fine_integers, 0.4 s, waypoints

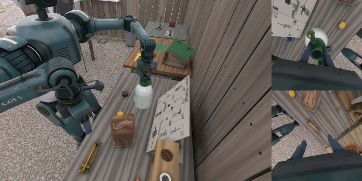R 359 -333 338, 0 1 -100, 86 -50 -1, 73. L 497 117 236, -1 -2 -100, -96 -28 1, 38. Base. Camera 594 -553 746, -16 72 -68, 97 25 3
35869,-33280,33842,-27174,-15625,-5,7276,49705,11708,23555,24948,-18779,59,3791,0,0,0

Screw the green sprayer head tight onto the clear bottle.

35879,-33283,33865,-27173,-15624,-4,7276,49678,11709,23568,24941,-18775,47,2806,-21,13,-5
